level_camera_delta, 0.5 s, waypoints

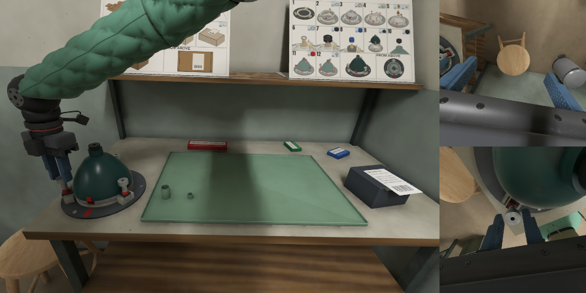R -405 317 439, -1 100 -6, 97 0 -25, 30. L -659 106 322, 0 100 0, -100 0 1, 110. Base. Camera 401, 1 44 90, 100 -3 0

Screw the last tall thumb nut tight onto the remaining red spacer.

R499504499506387502470 L500500500 B500500500
